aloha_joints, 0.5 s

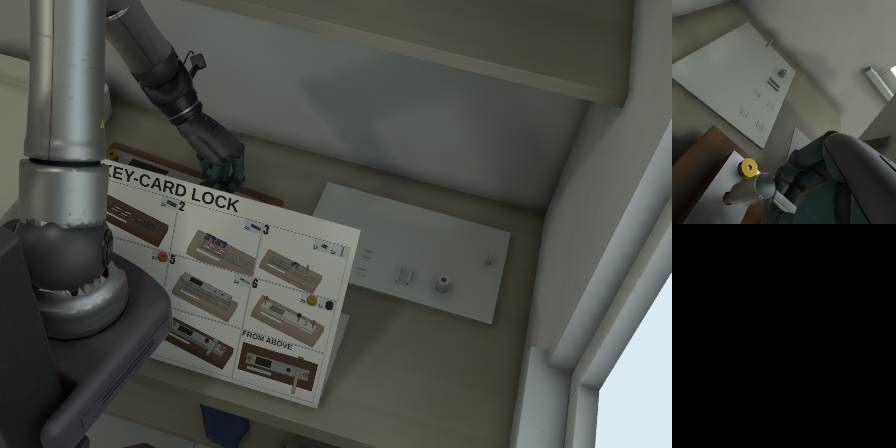R joints -26 37 -7 110 142 -58 -52, 438 21 939, -14 -5 -99, 12 -99 3, 10, tips 14 34 124, 23 59 125, 4 58 125, -10 43 56, -22 42 51. Torso joints 739. Base. Camera -408 -542 1938, 63 26 -73, 46 -88 9
[-0.462, 0.643, -0.126, 1.918, 2.474, -1.007, -0.906, 0.10, 0.014, 0.034, 0.124, 0.023, 0.059, 0.125, 0.004, 0.058, 0.125, -0.010, 0.043, 0.056, -0.022, 0.042, 0.051, 0.739, 0.000, 0.000, 0.000]

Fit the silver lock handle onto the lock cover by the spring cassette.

[-0.463, 0.682, -0.126, 1.918, 2.456, -0.974, -0.886, 0.00, 0.015, 0.064, 0.111, 0.020, 0.042, 0.118, 0.005, 0.043, 0.117, -0.011, 0.043, 0.055, -0.022, 0.042, 0.051, 0.739, 0.000, 0.000, 0.000]
